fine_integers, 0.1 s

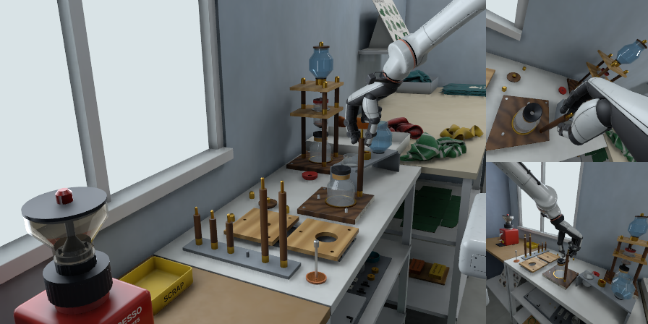R 512 -231 211, 0 -1 -100, 87 -50 0, 22, tips 21 45 176, 34 89 179, 9 88 178, -14 57 93, -30 55 85. Base. Camera 121 1099 593, 50 -81 -31, -86 -51 -5
51234,-23147,21090,27120,15700,-124,2205,2143,4506,17633,3359,8873,17850,925,8808,17793,-1401,5736,9328,-3020,5540,8465,0,0,0

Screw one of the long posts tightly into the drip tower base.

51217,-23222,21124,26212,17313,-30,2246,2072,4519,17636,3433,8822,17855,926,8805,17796,-1406,5743,9313,-2982,5552,8425,2,-1,-1
